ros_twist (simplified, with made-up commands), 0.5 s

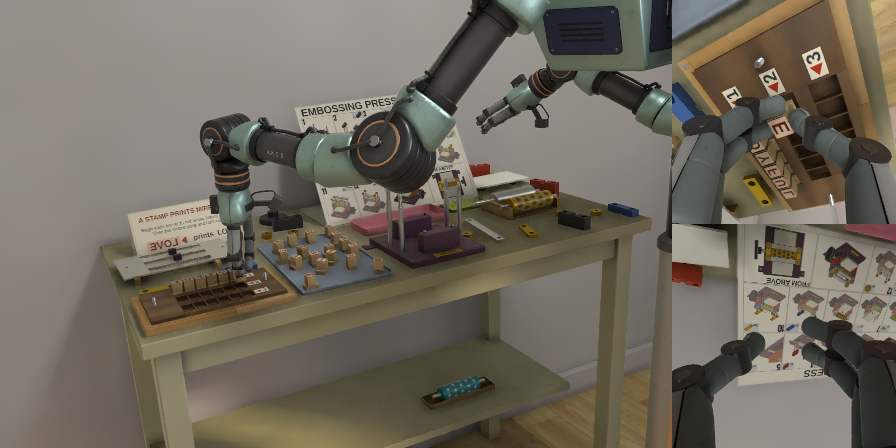R 454 -242 205, 82 -1 -58, 2 100 1, 29, tips 0 -24 146, 12 22 147, -12 22 147. L 515 452 59, 7 -3 -100, -67 74 -6, 5, tips 0 12 144, 12 -7 144, -12 -14 146. Base. Camera -429 1104 479, 69 -65 -30, -70 -71 -7

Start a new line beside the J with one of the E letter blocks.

right_twist: {linear: {x: 0.000, y: 0.000, z: 0.000}, angular: {x: 0.00, y: 0.00, z: 0.00}}
right_gripper: {position: 0.029}
right_thumb: {thumb_x: 0.000, thumb_y: 0.000, thumb_z: 0.000}
right_index: {index_x: 0.000, index_y: 0.000, index_z: 0.000}
right_middle: {middle_x: 0.000, middle_y: 0.000, middle_z: 0.000}
left_twist: {linear: {x: 0.000, y: 0.000, z: -0.036}, angular: {x: 0.00, y: 0.00, z: 0.00}}
left_gripper: {position: 0.000}
left_thumb: {thumb_x: 0.000, thumb_y: 0.000, thumb_z: 0.000}
left_index: {index_x: 0.000, index_y: 0.000, index_z: 0.000}
left_middle: {middle_x: 0.000, middle_y: 0.000, middle_z: 0.000}
cmd_vel: {linear: {x: 0.000, y: 0.000}, angular: {z: 0.000}}
